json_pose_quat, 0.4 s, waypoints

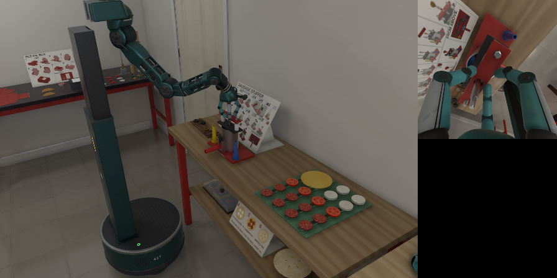R 467 -371 214, 4 2 -100, -100 0 -4, 35, tips 0 -31 153, 20 11 150, -20 12 151. Base. Camera -345 -1714 906, 40 79 -46, 88 -48 -5
{"arm": {"position": [0.467, -0.371, 0.214], "rotation": [0.020, -0.707, 0.706, -0.008], "gripper": 0.035, "thumb": [0.000, -0.031, 0.153], "index": [0.020, 0.011, 0.150], "middle": [-0.020, 0.012, 0.151]}, "base": [0.000, 0.000, 0.000]}

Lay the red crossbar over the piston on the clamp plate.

{"arm": {"position": [0.467, -0.372, 0.209], "rotation": [0.020, -0.707, 0.707, -0.008], "gripper": 0.020, "thumb": [0.000, -0.013, 0.145], "index": [0.018, 0.001, 0.148], "middle": [-0.018, 0.002, 0.148]}}
